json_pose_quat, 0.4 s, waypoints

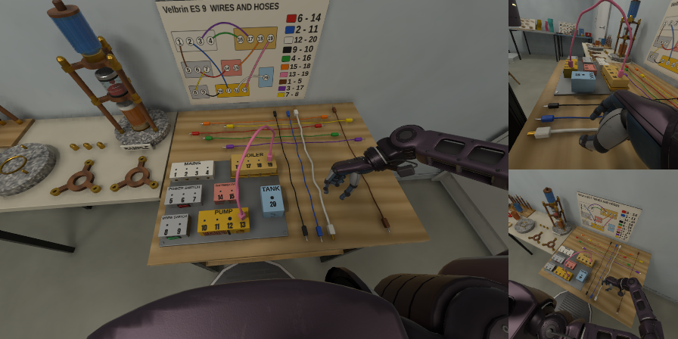R 322 -247 52, -48 26 -84, 47 88 0, 17, tips 13 18 105, 13 60 105, 5 37 62, -9 34 55, -18 33 50. Base. Head -5 57. Camera 120 -9 518, 54 -4 -84, -8 -100 0
{"arm": {"position": [0.322, -0.247, 0.052], "rotation": [0.277, -0.232, -0.930, -0.070], "gripper": 0.017, "thumb": [0.013, 0.018, 0.105], "index": [0.013, 0.060, 0.105], "middle": [0.005, 0.037, 0.062], "ring": [-0.009, 0.034, 0.055], "little": [-0.018, 0.033, 0.050]}, "base": [0.000, 0.000, 0.000], "head": [-0.084, 0.999]}

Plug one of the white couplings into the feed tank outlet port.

{"arm": {"position": [0.256, -0.234, 0.046], "rotation": [0.359, -0.029, -0.933, -0.010], "thumb": [0.013, 0.019, 0.105], "middle": [0.005, 0.037, 0.063]}, "head": [-0.086, 0.999]}
